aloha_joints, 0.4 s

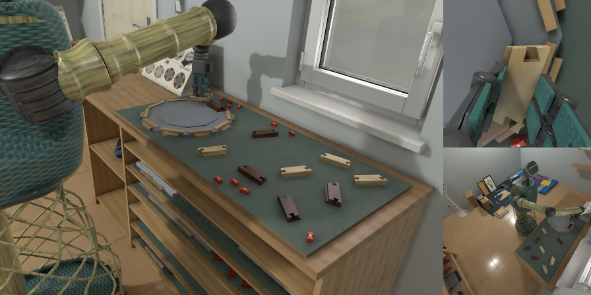R joints 106 -2 65 75 -67 -71 -60, 765 242 87, 0 -1 -100, 77 64 0, 33. Torso joints 611. Base. Camera -25 -1106 625, 50 73 -46, 84 -54 5
[1.846, -0.028, 1.133, 1.316, -1.170, -1.236, -1.051, 0.30, 0.611, 0.000, 0.000, 0.000]

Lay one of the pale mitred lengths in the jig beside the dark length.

[1.829, -0.054, 1.128, 1.287, -1.174, -1.231, -1.086, 0.21, 0.612, 0.000, 0.000, 0.000]
